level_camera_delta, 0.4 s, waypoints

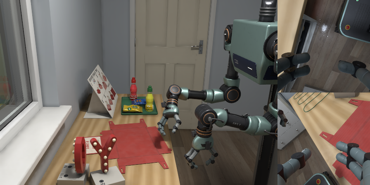R 153 619 1212, -18 60 -78, -80 38 47, 44, tips 0 -31 145, 12 30 146, -12 30 146. L 264 654 966, 0 100 0, 96 0 30, 43, tips 0 31 129, 12 -29 130, -12 -29 130. Base. Camera 1485, 0 32 95, 100 -1 0

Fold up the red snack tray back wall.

R500500499500500500501t500500500i500500500m500500500 L500500499500500500501t500500500i500500500m500500500 B576429462
